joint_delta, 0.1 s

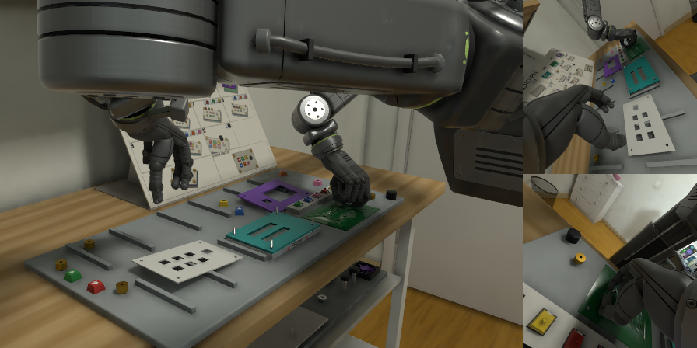R joints 98 34 -127 103 124 -75 -127, 364 -161 12, 0 0 -100, -100 0 0, 2, tips 15 27 91, 16 47 92, 6 37 54, -8 33 49, -17 32 45. L joints 115 73 -122 115 117 -49 -42, 443 243 138, 0 0 -100, -34 94 0, 49, tips 12 -9 104, 20 -70 105, 5 -70 105, -8 -33 55, -18 -33 50. Torso joints 672. Base. Camera -41 673 361, 58 -76 -30, -79 -61 3

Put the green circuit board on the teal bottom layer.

R509504504508504493504498t502520488i504481486m500500500r500500499l501500500 L500500500500500500500499t500500500i500500500r500500500l500500500 B500500500
